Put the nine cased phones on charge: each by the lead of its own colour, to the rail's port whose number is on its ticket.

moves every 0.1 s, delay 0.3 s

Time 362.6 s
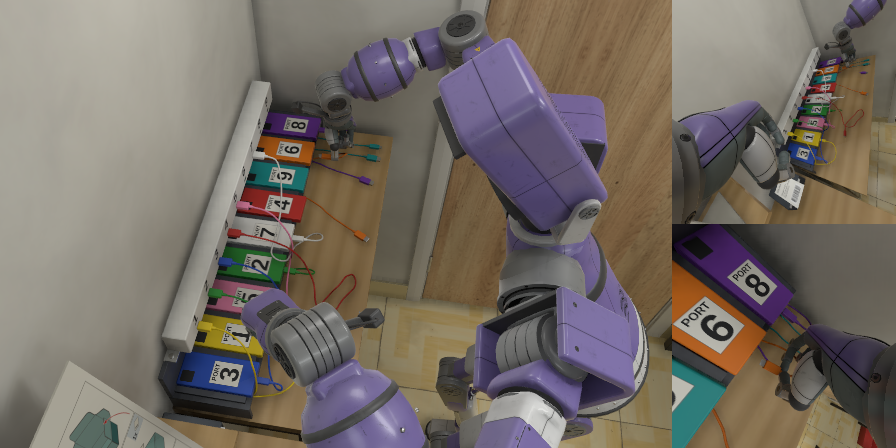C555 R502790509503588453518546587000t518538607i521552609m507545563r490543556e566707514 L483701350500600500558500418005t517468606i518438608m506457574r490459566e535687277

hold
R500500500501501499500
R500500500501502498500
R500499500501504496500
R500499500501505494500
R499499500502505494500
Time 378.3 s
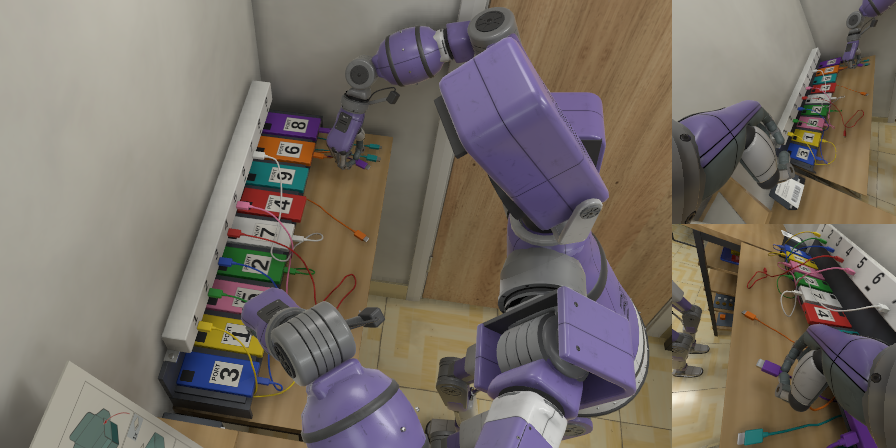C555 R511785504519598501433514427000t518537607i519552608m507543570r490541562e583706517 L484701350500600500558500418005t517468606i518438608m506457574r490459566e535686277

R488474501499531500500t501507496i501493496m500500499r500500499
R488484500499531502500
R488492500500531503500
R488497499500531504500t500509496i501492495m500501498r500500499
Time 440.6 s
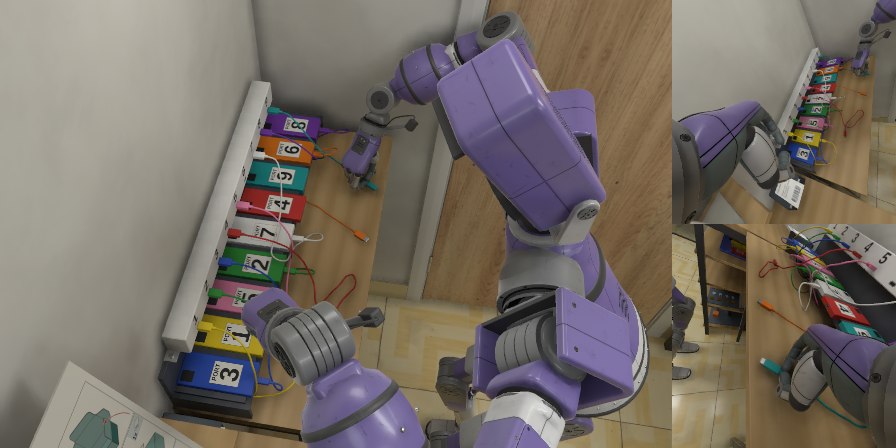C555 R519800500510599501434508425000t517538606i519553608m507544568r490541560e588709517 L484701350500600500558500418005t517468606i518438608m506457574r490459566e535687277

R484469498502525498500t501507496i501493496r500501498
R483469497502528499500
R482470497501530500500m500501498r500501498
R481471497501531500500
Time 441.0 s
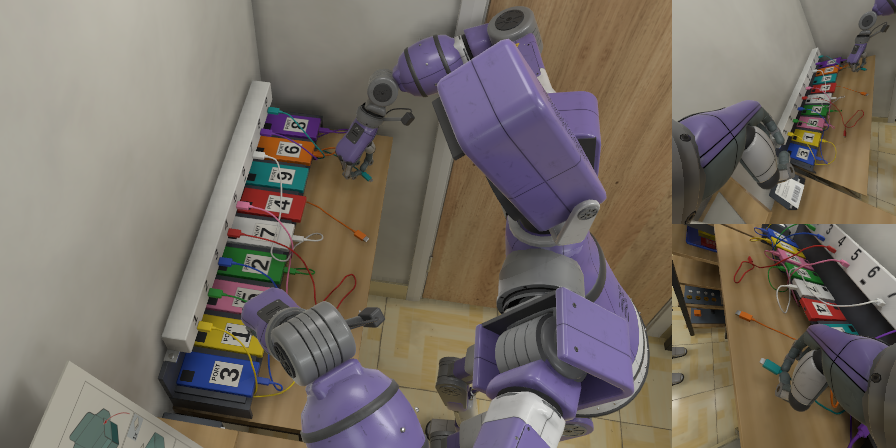C555 R515789499514599503420513442000t518538606i520553608m507544566r490542559e592706517 L484701350500600500558500418005t517468606i518438608m506457574r490459566e535687277

R483478498501531500500
R484484497501531502500
R485491497501531504500
R487497497502530504500
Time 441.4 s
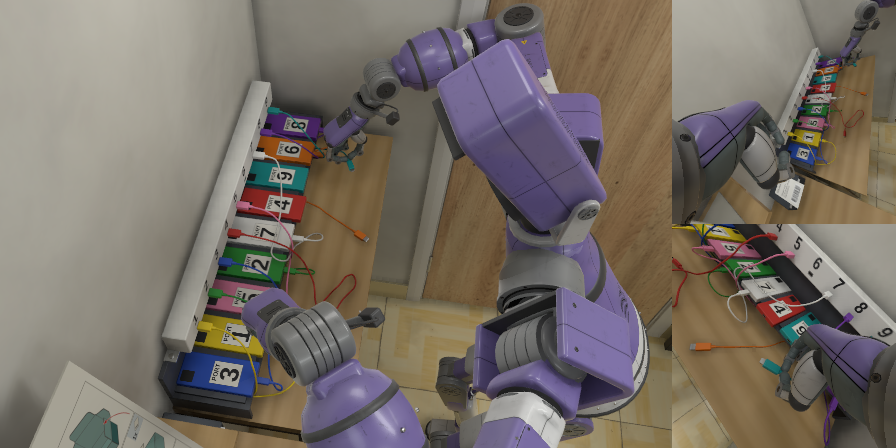C555 R506775498514599498402514488000t518538606i520553608m507545563r490543556e593704517 L484701350500600500558500418005t517468606i518438608m506457574r490459566e535687277

R489499496502531504500
R493500495502531504500
R497500494502532503500
R501501494502531501500e475502498
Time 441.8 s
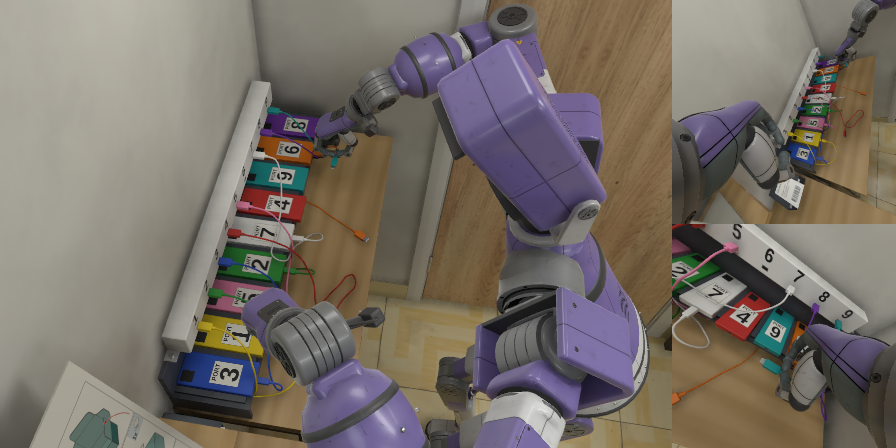C555 R501773497508600496404509527000t518538606i520553608m507545563r490543556e590705518 L484701350500600500558500418005t517468606i518438608m506457574r490459566e535687277

R503503493502531500500e472501497
R504506493502531499500
R505511493501531499500
R505516494501531499500
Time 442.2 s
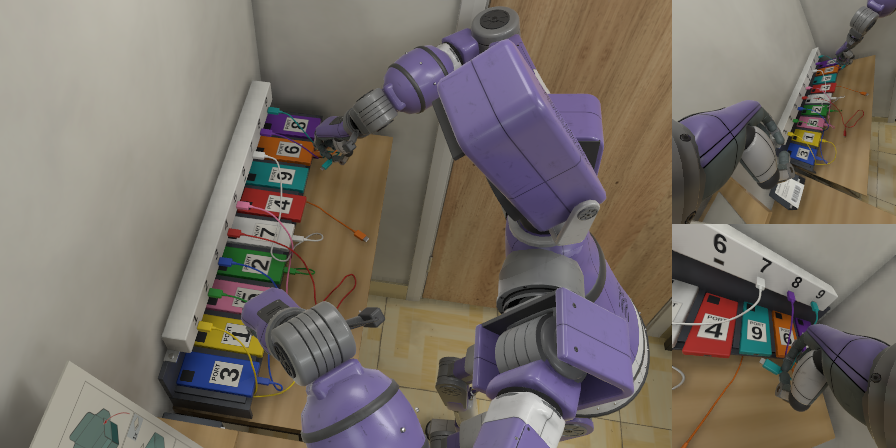C555 R500773494503600496426505567000t518538606i520553608m507545563r490543556e582706517 L484701350500600500558500418005t517468606i518438608m506457574r490459566e535687277

R505517493501531499500
R505518493501530498500
R504518494500529498500e473510489
R501517496500526499500e476509489
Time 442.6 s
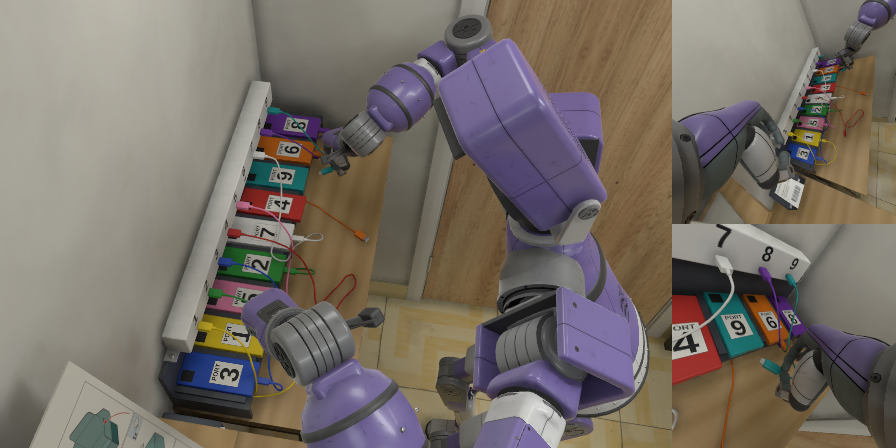C555 R502778491502600497464504593000t518538606i520553608m507545563r490543556e569709515 L484701350500600500558500418005t517468606i518438608m506457574r490459566e535687277

R497514498500523500500
R494512499500519499500
R491509500500514499500
R490507501500510500500
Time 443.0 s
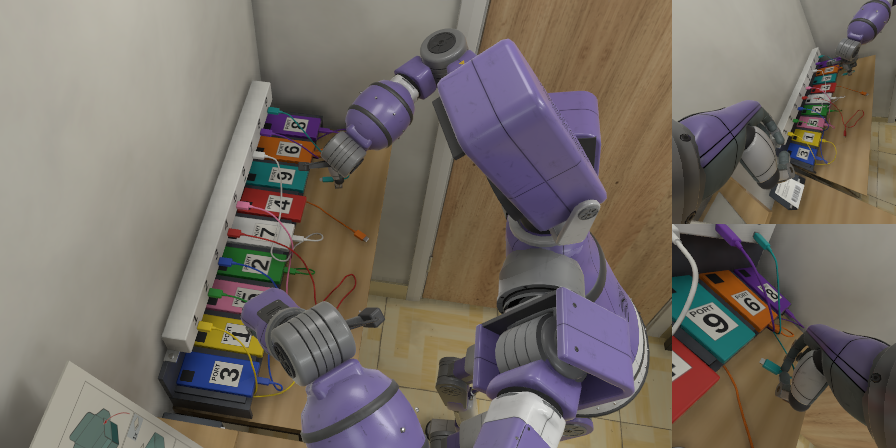C555 R503786489503600496505504600000t518538606i520553608m507545563r490543556e558714510 L483701350500600500558500418005t517468606i518438608m506457574r490459566e535687277

R492504501500506500500
R496502501500503500500
hold
R500501500
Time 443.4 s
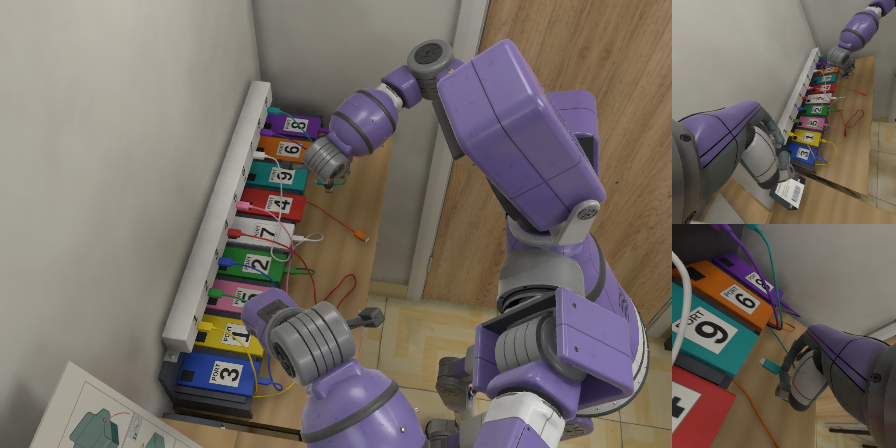C555 R499789489503600495525504597000t518538606i520553608m507545563r490543556e551718506 L483701350500600500558500418005t517468606i518438608m506457574r490459566e535687277

hold
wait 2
R500499500500500501500
R500499500499499501500
R499499499497496502500
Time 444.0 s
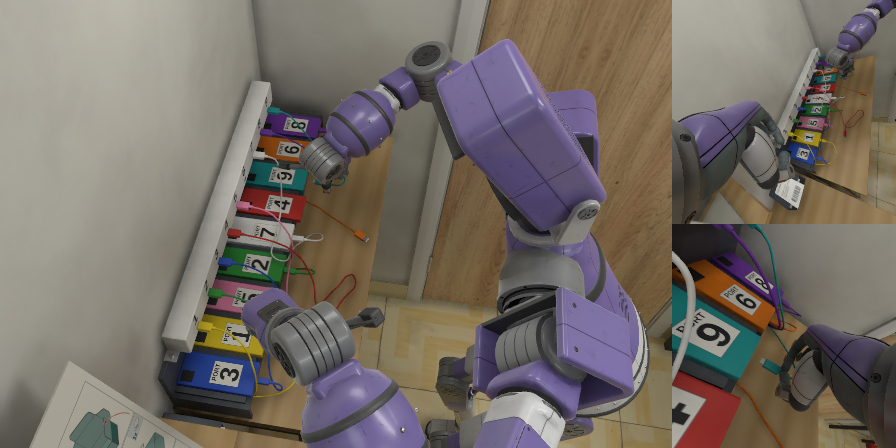C555 R499790489503600495526504596000t518538606i520553608m507545563r490543556e550718506 L484701350500600500558500418005t517468606i518438608m506457574r490459566e535687277

R498498500496494503500
R496499501497496502500
R495499501498498501500
R496500500
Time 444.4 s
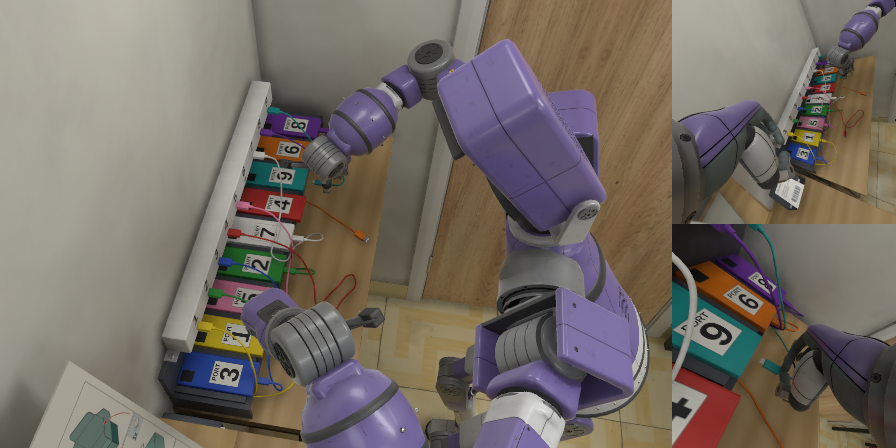C555 R498790489500600492522507597000t518538606i520553608m507545563r490543556e552718507 L483701350500600500558500418005t517468606i518438608m506457574r490459566e535687277

R498500500
hold
hold
hold
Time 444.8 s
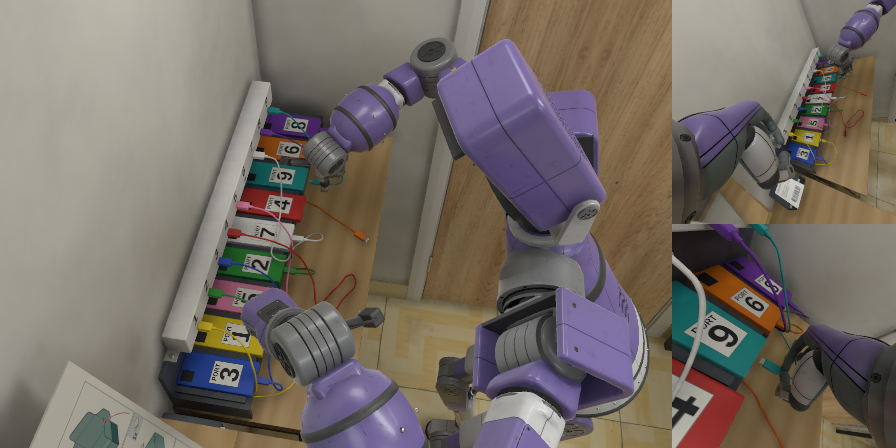C555 R497789489499599490519510598000t518538606i520553608m507545563r490543556e553717507 L484701350500600500558500418005t517468606i518438608m506457574r490459566e535687277

R500501501
R499501502
R498502502
R498502502501500500500
R498502502
R498501501
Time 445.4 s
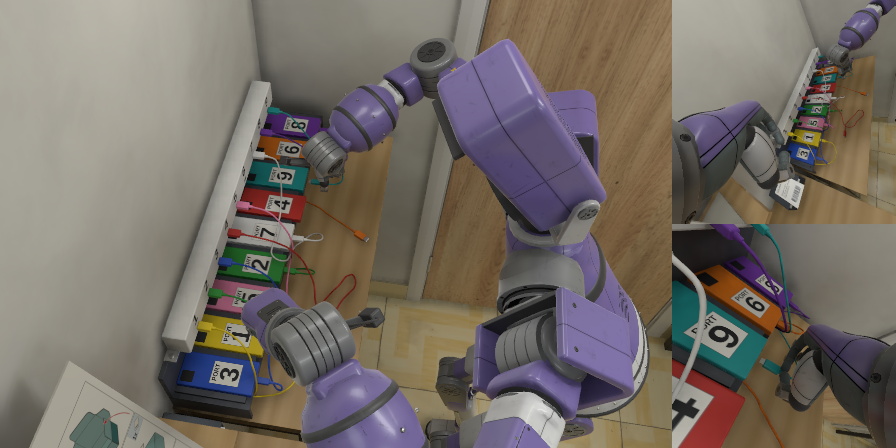C555 R496790490499599490519510598000t518538606i520553608m507545563r490543556e553718507 L484701350500600500558500418005t517468606i518438608m506457574r490459566e535687277

R498499500
R499497498
R499496498
R499496498
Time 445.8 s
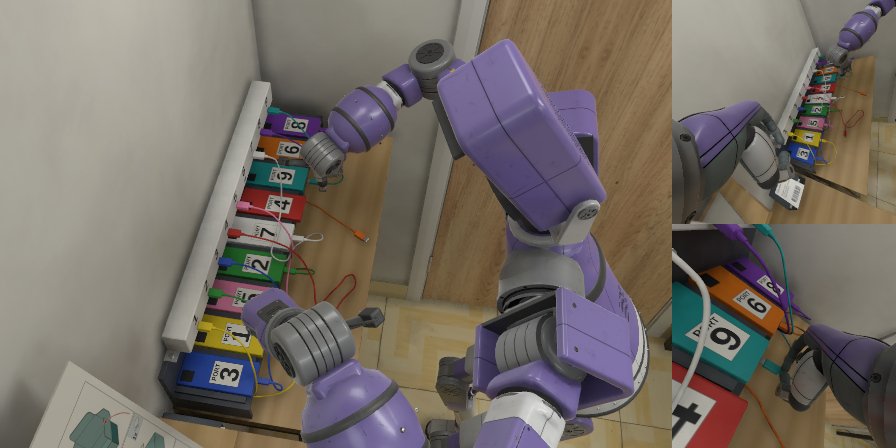C555 R495790490499600491519509598000t518538606i520553608m507545563r490543556e552718507 L484701350500600500558500418005t517468606i518438608m506457574r490459566e535687277

hold
R500500500
R500502501
R500504502
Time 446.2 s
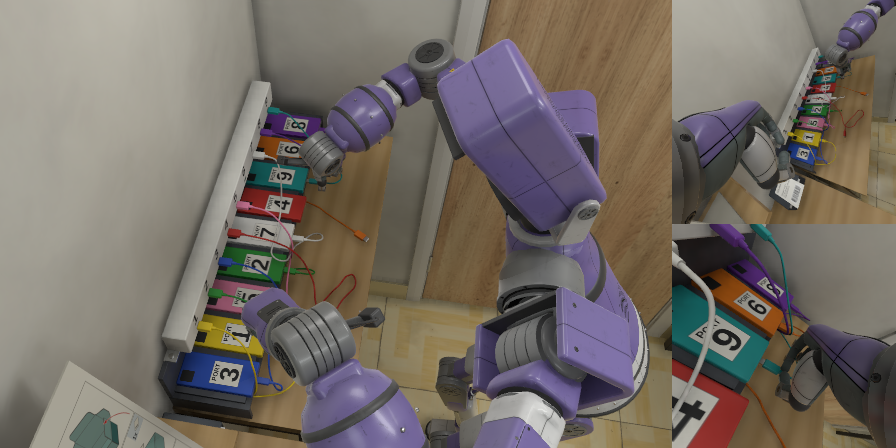C555 R495789490499600491519509598000t518538606i520553608m507545563r490543556e552718507 L484701350500600500558500418005t517468606i518438608m506457574r490459566e535687277

hold
R499500500
R498498500
hold
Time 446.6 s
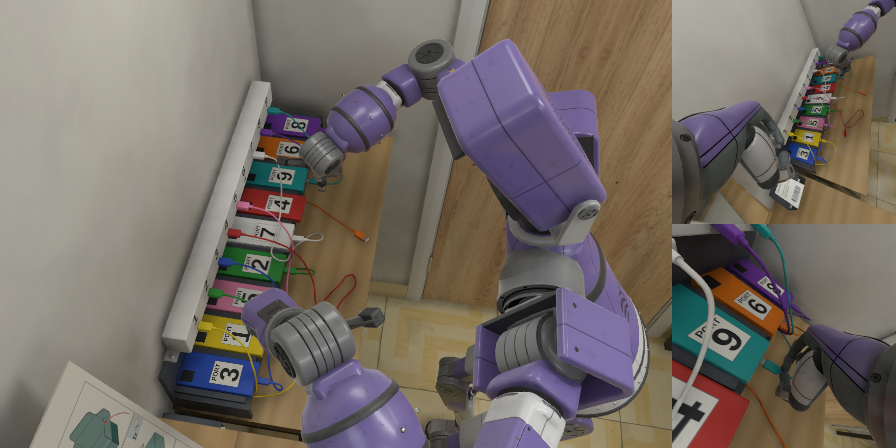C555 R495790490499600491519509598000t517538606i520553608m507545563r490543556e552718507 L484701350500600500558500418005t517468606i518438608m506457574r490459566e535687277

R497499500
R497498500
R497497500
hold
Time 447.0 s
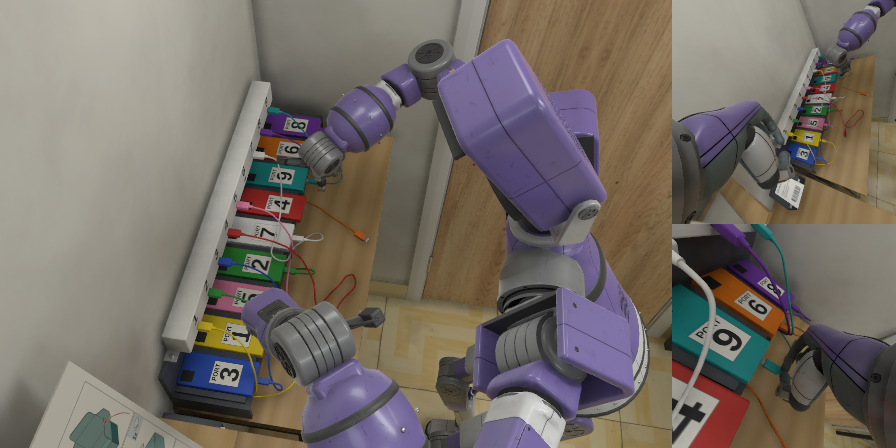C555 R495789490499600491519509598000t517538606i520553608m507545563r490543556e552718507 L484701350500600500558500418005t517468606i518438608m506457574r490459566e535687277

hold
hold
hold
hold
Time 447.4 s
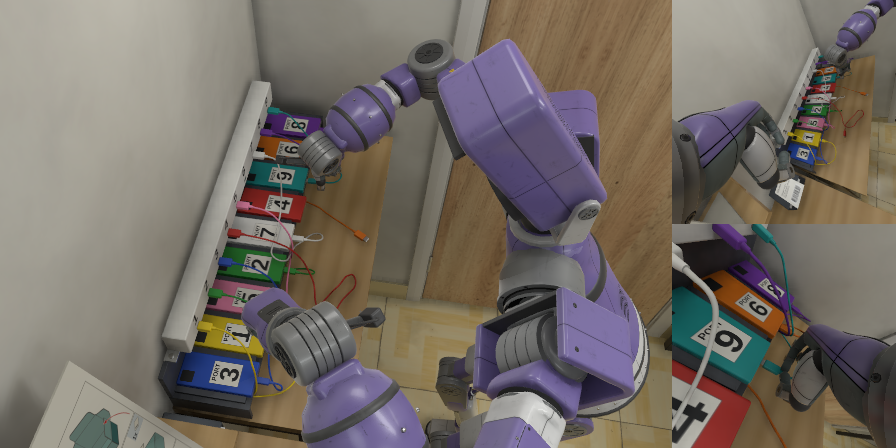C555 R494789490499600491519509598000t517538606i520553608m507545563r490543556e551718506 L484701350500600500558500418005t517468606i518438608m506457574r490459566e535687277

R497499501t503511494i501489493
R496499501499500499500t503514492i502487491
R494499501
R492499501i502486491
R492499501t503515491m500500499
R492500501e495496498
R491500502
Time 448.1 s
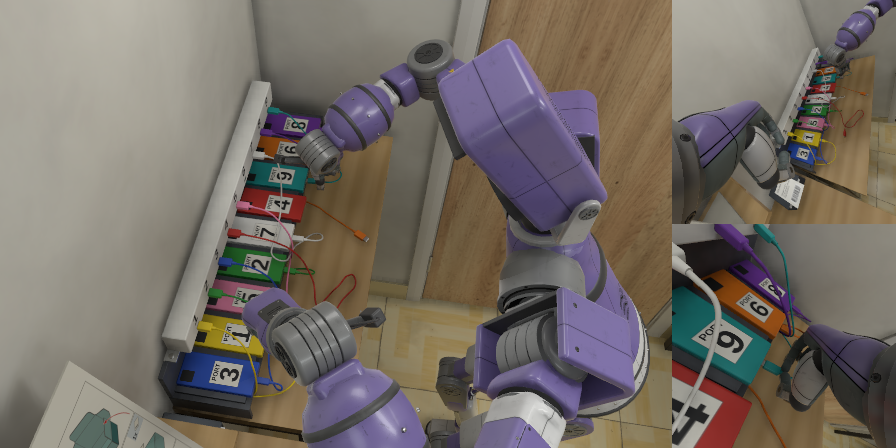C555 R494789490501599490520510598000t516538607i519553608m507545563r490543556e551718506 L484701350500600500558500418005t517468606i518438608m506457574r490459566e535687277

R490499502
R488498502
R486498502
R485498503
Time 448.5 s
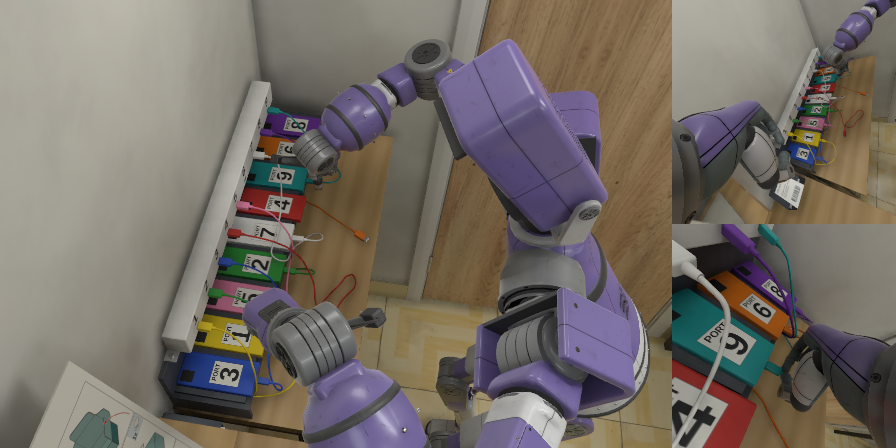C555 R493789490501599490520510598000t515538607i519553609m507545562r490543556e549717505 L484701350500600500558500418005t517468606i518438608m506457574r490459566e535687277

R483497503500499502500
R481497503
R497502501500500500500
hold
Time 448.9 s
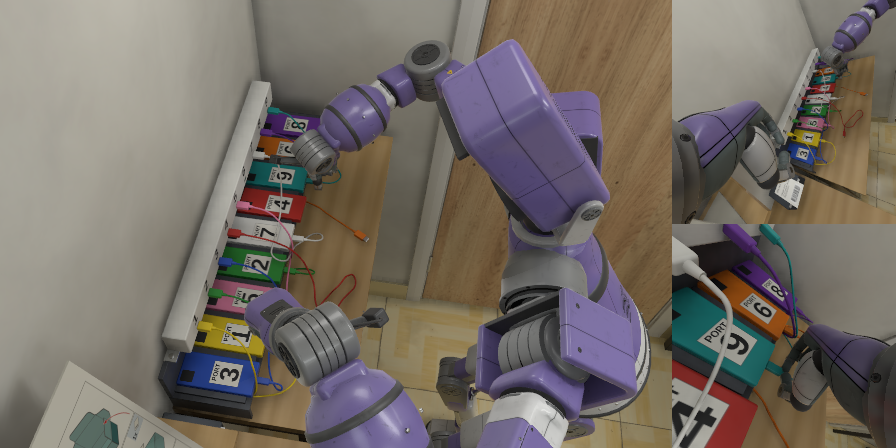C555 R493789490502599490520510598000t515538607i519553609m507545562r490543556e549717505 L485700349500600500558500418005t517468606i518438608m506457574r490459566e535687277

Rt504516491i503485489
hold
hold
hold
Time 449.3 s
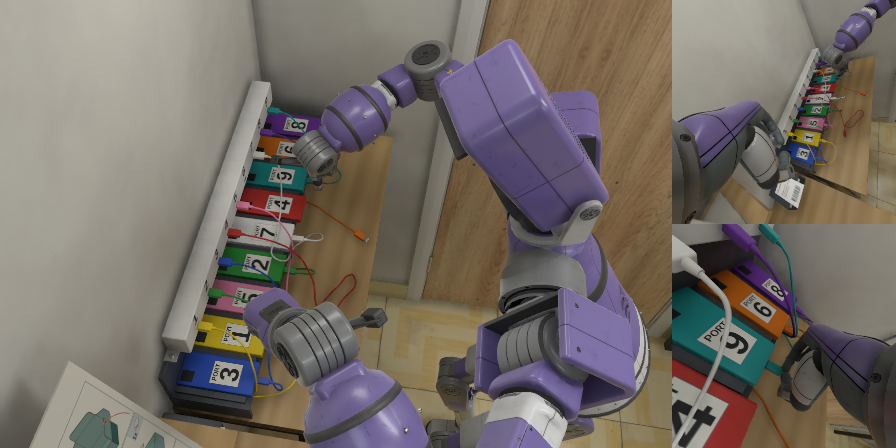C555 R493790490502599490520509598000t515538607i519553609m507545562r490543556e549717505 L484701350500600500558500418005t517468606i518438608m506457574r490459566e535687277

R498500500
R501500500
hold
R501500500
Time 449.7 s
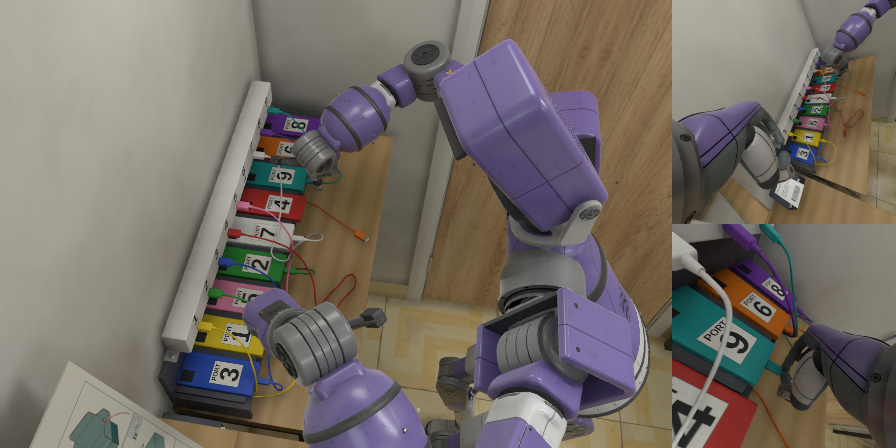C555 R493790490502599490520509598000t516539607i519553609m507545562r490543556e549718505 L484701350500600500558500418005t517468606i518438608m506457574r490459566e535687277

R501500500t503514491i502486490r500500499
Rt503510494i502489493
Rt502507496i501492495
hold
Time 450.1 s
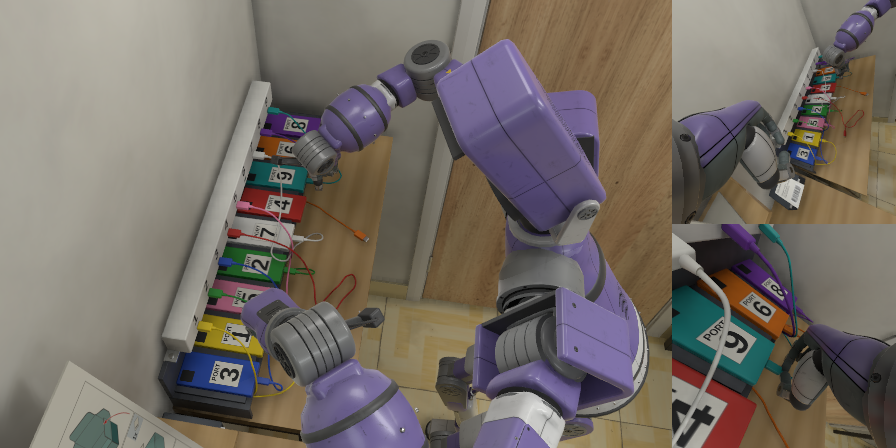C555 R493789490502599490520510598000t516539607i519553609m507545562r490543556e550717506 L483701350500600500558500418005t517468606i518438608m506457574r490459566e535687277

R501500500
R502501500
hold
hold
hold
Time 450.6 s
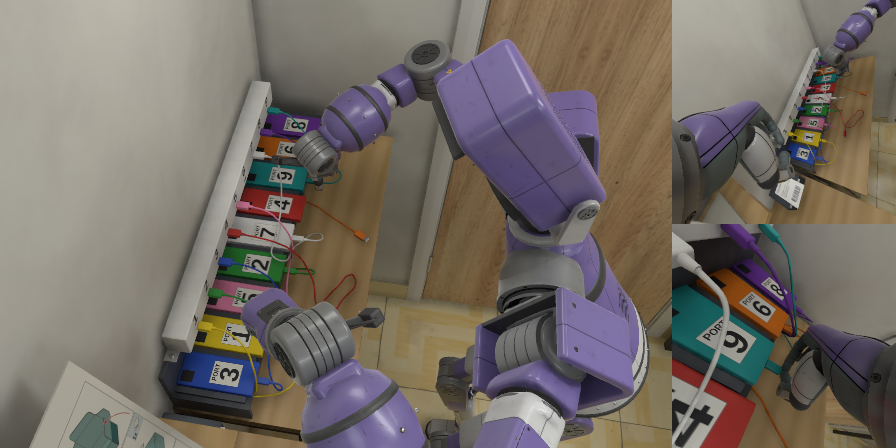C555 R493789490502599490520510598000t517539607i519553609m507545562r490543555e550717506 L483701350500600500558500418005t517468606i518438608m506457574r490459566e535687277

Rt501506496i501493495m500500501r500500501
Rt501502498i500499497m500499505r500498505
Rt501496499i500506498m500499506r500500507
Rt501494500i499508499m500499507r500498508
Ri499508500r500498507
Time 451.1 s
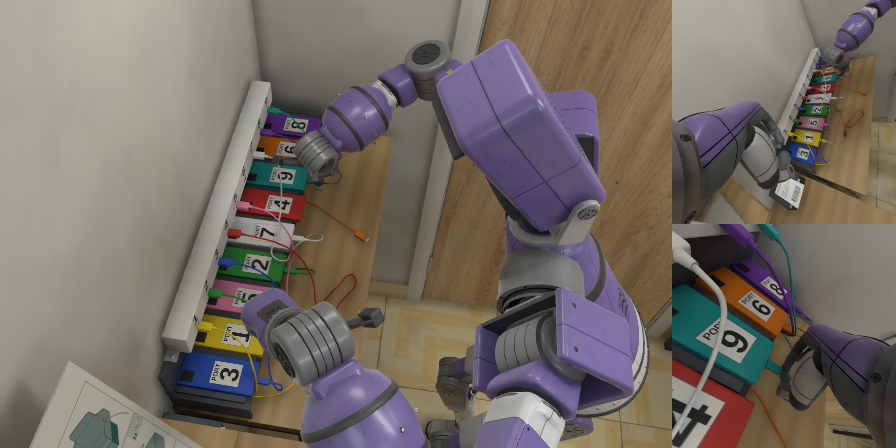C555 R494790490502599490520510598000t517539607i519553609m507545563r490543556e550718506 L483701350500600500558500418005t517468606i518438608m506457574r490459566e535687277

Ri499504501r500498504
Rt500499500m500500502
R500499500m500500502
R500498500
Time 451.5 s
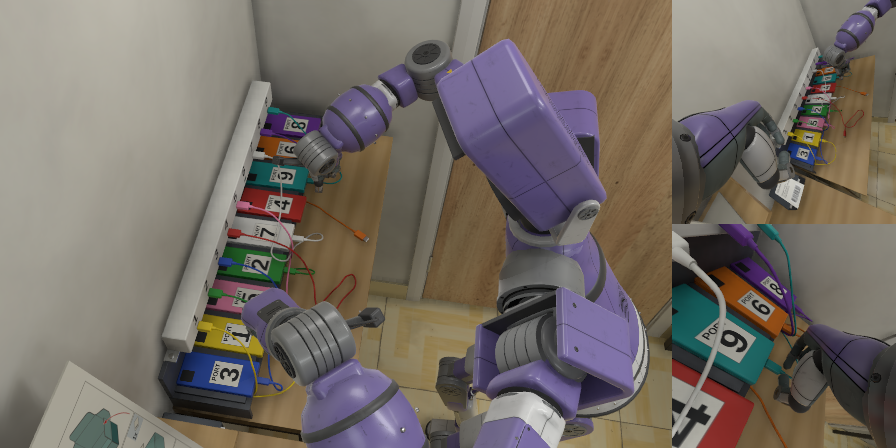C555 R494790490502599490520510598004t518533606i518561607m507543570r490540565e550718506 L484701350500600500558500418005t517468606i518438608m506457574r490459566e535687277

R501495501m499500502
R502491500500498500500m499500502
R503486499500495500500
R504480497500487501500
R505476494500478501500
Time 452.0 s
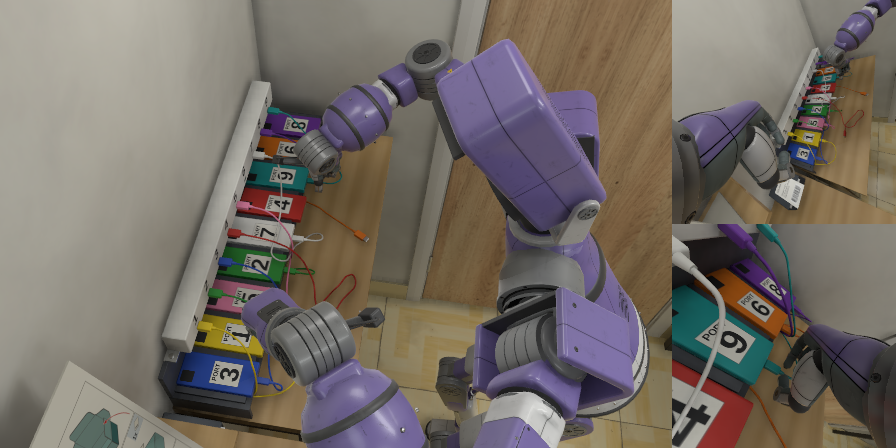C555 R494789490502599490520510598005t518533606i518562608m507543572r490540566e550717506 L484701350500600500558500418005t517468606i518438608m506457574r490459566e535687277

R505473491500469502500e520483512
R506472489500463502500
R505475488500460502500
R502479488499458503500
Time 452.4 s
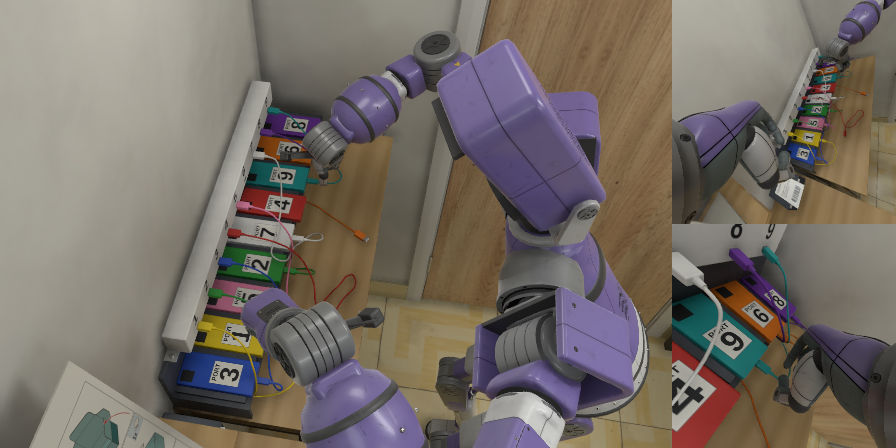C555 R496781489503600491501509600005t518533606i518562608m506543574r490540566e555713509 L483701350500600500558500418005t517468606i518438608m506457574r490459566e535687277

R500485489498458503500
R498492489498458502500
R499497489498458502500
R503500489497458502500
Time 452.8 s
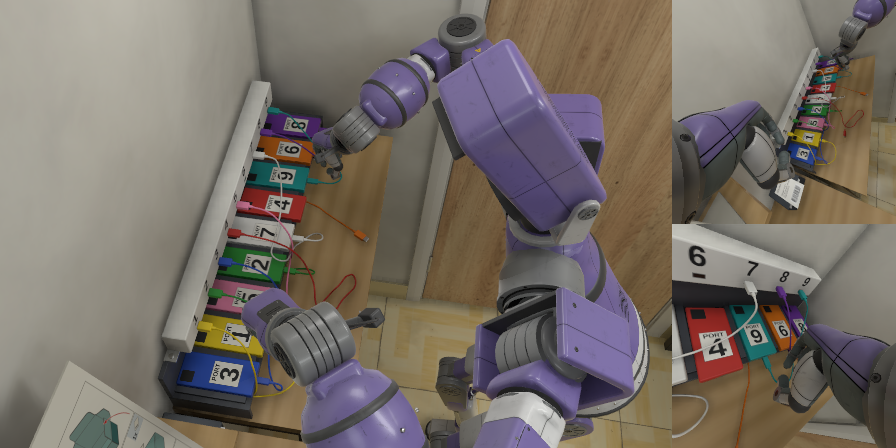C555 R497770484504600493445508583005t518533606i518562608m506543574r490540566e567708514 L484701350500600500558500418005t517468606i518438608m506457574r490459566e535687277

R508503488496457502500
R511508487496458501500
R512516487496459500500
R512526488496458500500
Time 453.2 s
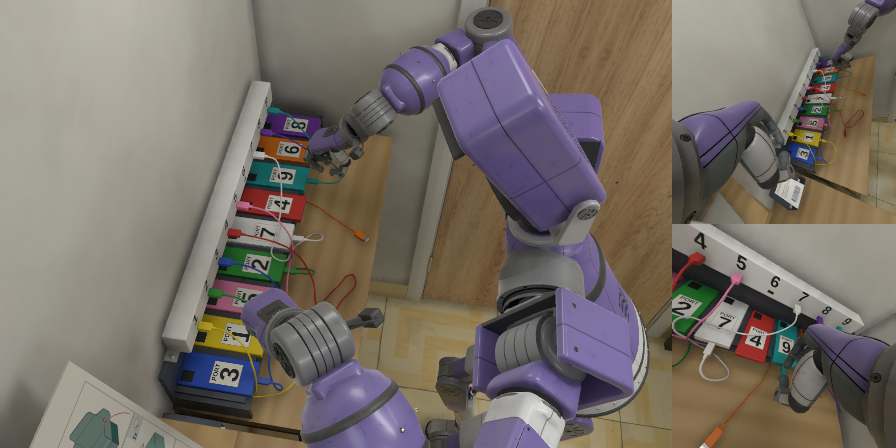C555 R498768478506600493404508526005t518533606i518562608m506543574r490540566e583706517 L483701350500600500558500418005t517468606i518438608m506457574r490459566e535687277

R511533488496459500500e491504499
R510537488497461499500e480506498
R508537490498465500500
R507535492498473500500
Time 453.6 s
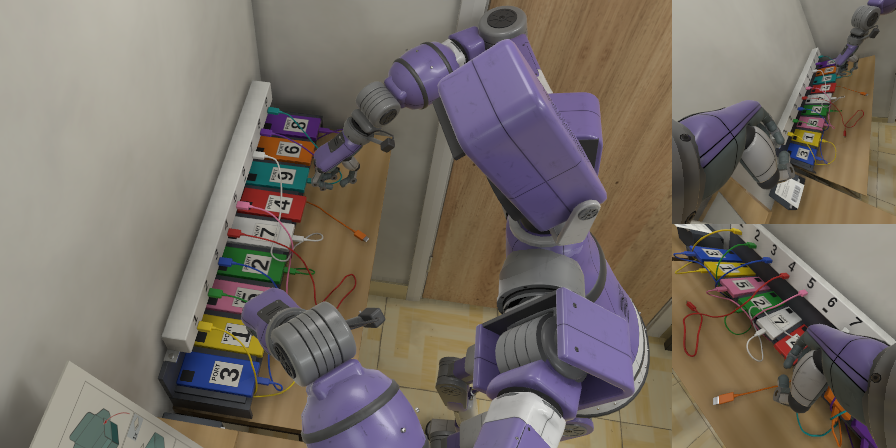C555 R503774473509599493405507471005t518533606i518562608m506543574r490540566e586706517 L484701350500600500558500418005t517468606i518438608m506457574r490459566e535687277

R505529494498482500500
R503521497499491500500
R501513499500496500500
R500506500
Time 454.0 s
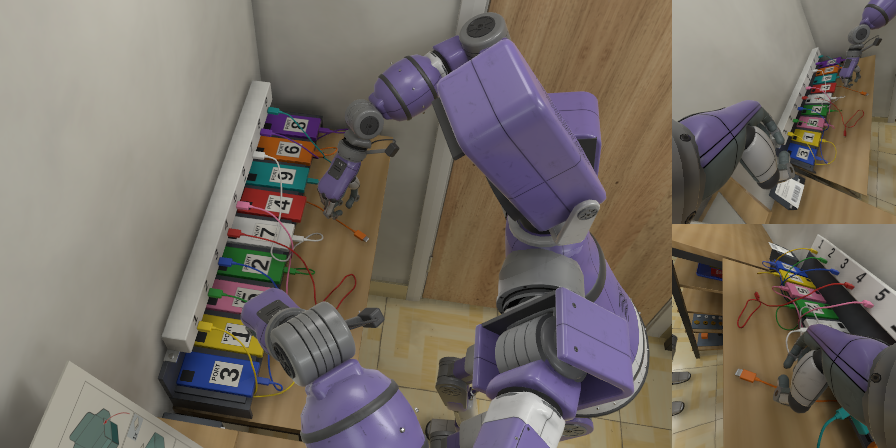C555 R507791469514599495433505426005t518533606i518562608m506543574r490540566e575711516 L483701350500600500558500418005t517468606i518438608m506457574r490459566e535687277

hold
hold
R500500500
hold
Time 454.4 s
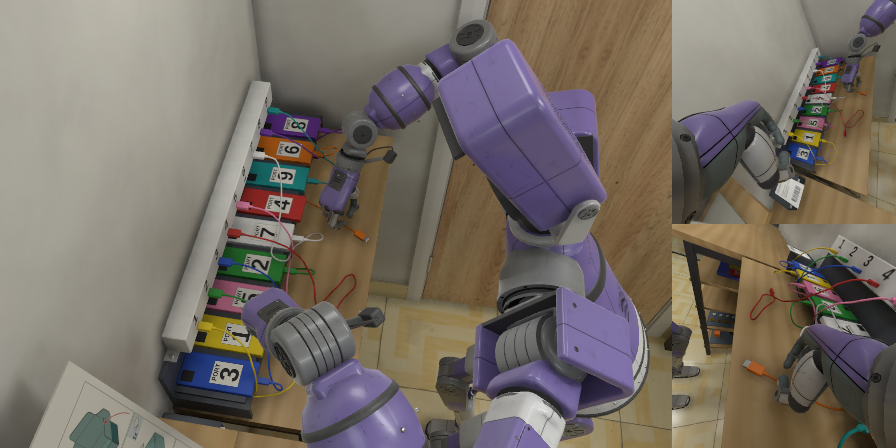C555 R507796468514599495437505423005t518533606i518562608m506543574r490540566e574713515 L484701350500600500558500418005t517468606i518438608m506457574r490459566e535687277

hold
hold
hold
R499500500
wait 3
R501501499
R503502498
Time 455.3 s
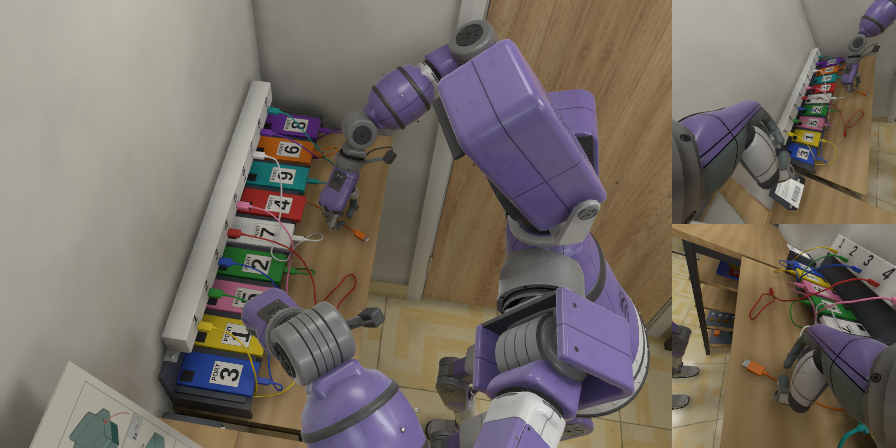C555 R507796468514599495437505423005t518533606i518562608m506543574r490540566e574713515 L484701350500600500558500418005t517468606i518438608m506457574r490459566e535687277

R506505497
R508507495500500499500
R509508494
R507509495
R504510497
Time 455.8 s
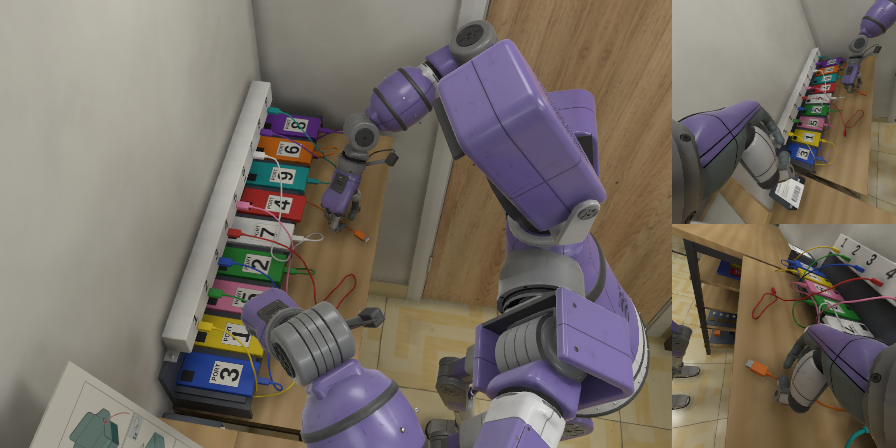C555 R509798467514599495437505423005t518533606i518562608m506543574r490540566e574713515 L484701350500600500558500418005t517468606i518438608m506457574r490459566e535687277

R502510498
R501507500
R500504500
hold
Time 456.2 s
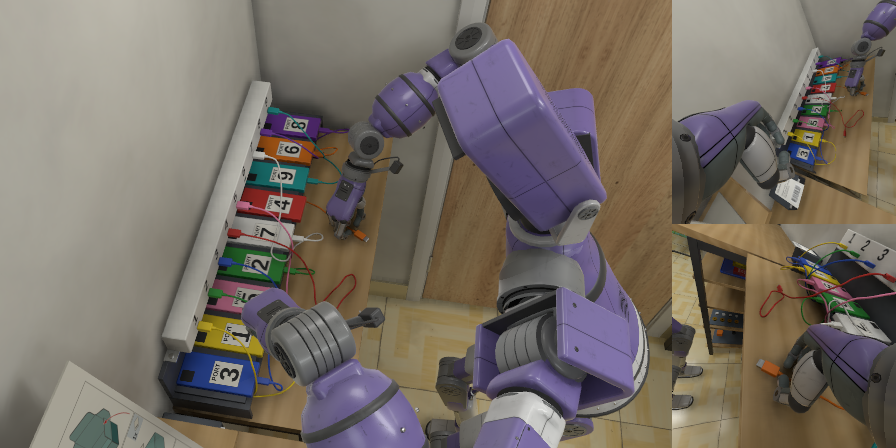C555 R511802465515599495437506423005t518533606i518562608m506543574r490540566e574715515 L484701350500600500558500418005t517468606i518438608m506457574r490459566e535687277

hold
hold
Rt500505500i501495500
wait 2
Ri500495500
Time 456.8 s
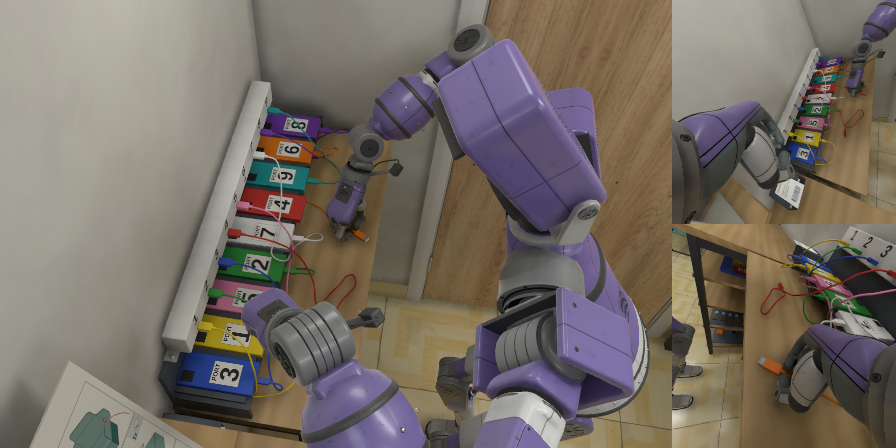C555 R511803465515599495437506423004t518533606i518561608m506543574r490540566e573715515 L484701350500600500558500418005t517468606i518438608m506457574r490459566e535687277

Ri500495500
Rt500501500i500495500
R500501500t500498499i500499499
Rt500503498i501496498m500500499r500500499
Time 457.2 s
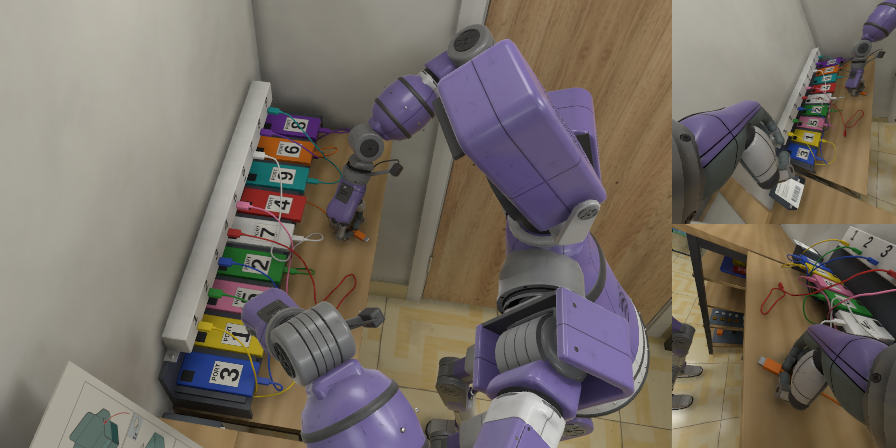C555 R511803465515599495437506423000t518538606i519555608m506543574r490540566e573715515 L484701350500600500558500418005t517468606i518438608m506457574r490459566e535687277

R501502501t500504498i501495498m500500497r500500497
Ri501495498
Rm500500497r500500497
Rm500500497r500501497
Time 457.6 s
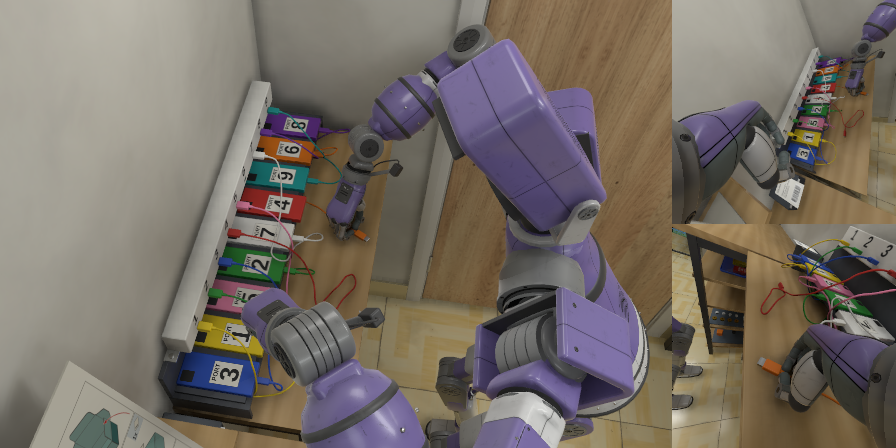C555 R511803465515599495437506423000t518537606i519553607m506543573r490540565e573715515 L484701350500600500558500418005t517468606i518438608m506457574r490459566e535687277

hold
R501502500m500501498
hold
hold
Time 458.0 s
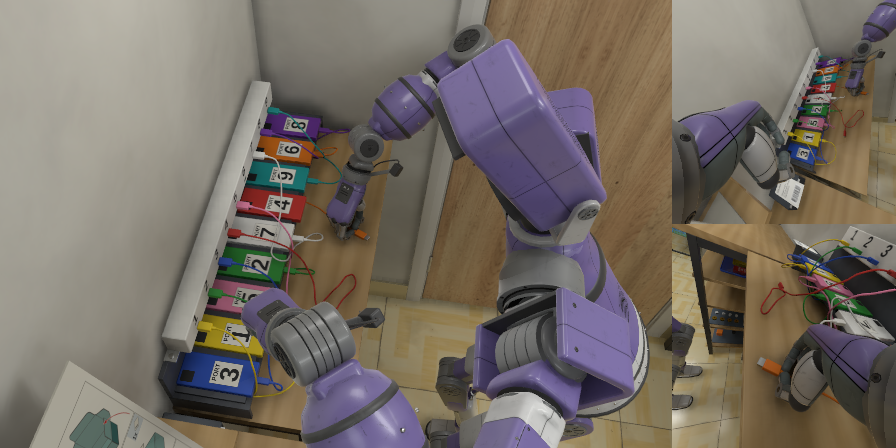C555 R511803465515599495437505423000t517537606i519552607m506543569r490541561e573715515 L484701350500600500558500418005t517468606i518438608m506457574r490459566e535687277

hold
hold
R501501500
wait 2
R501500500
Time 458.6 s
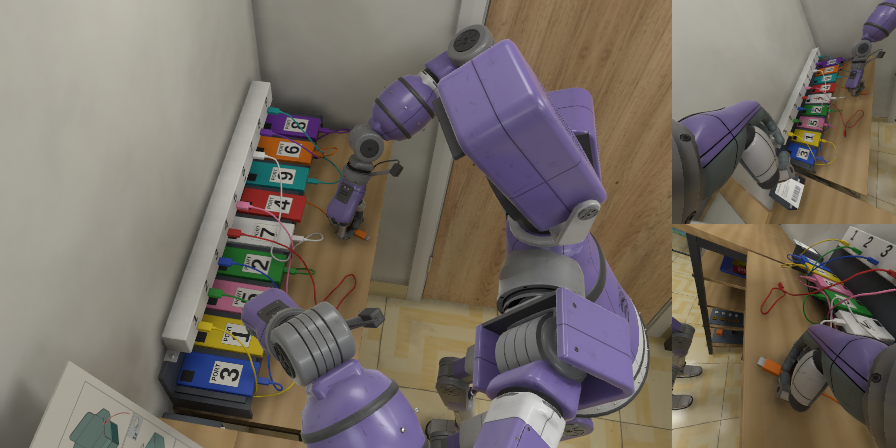C555 R511803465515599495437505423000t517537606i519552607m506544568r490541561e573715515 L484701350500600500558500418005t517468606i518438608m506457574r490459566e535687277

R501499500m500500501
R501495500r500500501
R500490500m500500502
R498483501500503500500t501505498
